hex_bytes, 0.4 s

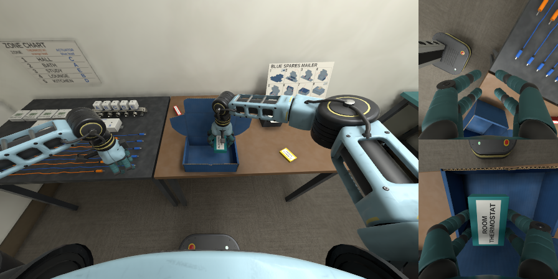R 52 523 395, 0 100 0, -100 0 1, 52, tips 19 -34 131, 19 35 131, -19 34 131, -19 -34 131. L -317 479 252, 0 100 -1, -50 0 87, 22, tips 19 19 131, 19 -19 131, -19 -19 131, -19 19 131. Base. Head 0 52. Camera 1472, 0 79 62, 100 0 0

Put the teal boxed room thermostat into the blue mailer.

7FF7F5B378048037E3AA6800800800800800800800800800800800800800800800800800800CCF800800800800800800800800800800800800800800800800800
